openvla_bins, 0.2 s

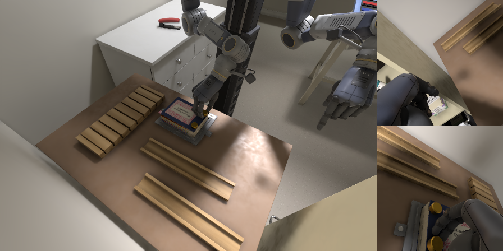R 59 -51 673, -4 63 77, -80 45 -41, 22, tips 13 27 124, 24 65 125, 6 63 125, -10 43 56, -22 42 51. L 389 -33 513, -1 61 79, 55 -66 51, 63, tips 15 7 124, 15 -99 126, 6 -44 74, -10 -40 66, -21 -39 59. Base. Camera 571, 1 -61 -79

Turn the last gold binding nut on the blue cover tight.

128 128 128 129 76 60 62 128 127 128 128 128 128 128 129 128 128 128 128 128 128 128 127 128 128 128 128 128 167 128 128 128 128 128 128 128 128 128 128 128 128 128 128 128 128 128 128
